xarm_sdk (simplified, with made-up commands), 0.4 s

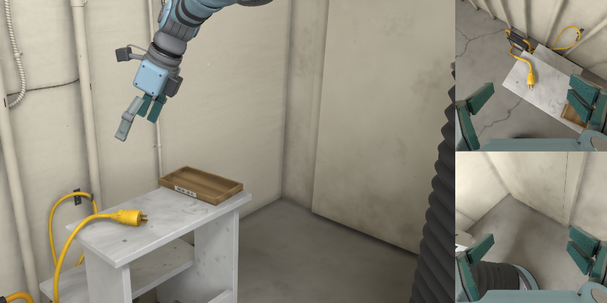R 237 -343 641, 77 17 -61, -1 -96 -29, 120. L 276 714 723, 11 42 -90, 97 -23 1, 120. Camera -604 558 1017, 93 -3 -36, -3 -100 1
right.set_servo_cartesian([237.3, -343.2, 640.9, -155.0, -47.4, -19.7])
right.set_gripper_position(850)
left.set_servo_cartesian([276.3, 713.7, 722.8, 179.6, -25.9, 76.7])
left.set_gripper_position(850)

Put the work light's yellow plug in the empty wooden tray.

right.set_servo_cartesian([237.3, -343.2, 597.7, -155.0, -47.3, -19.6])
left.set_servo_cartesian([277.3, 713.9, 679.1, 179.8, -25.8, 76.7])
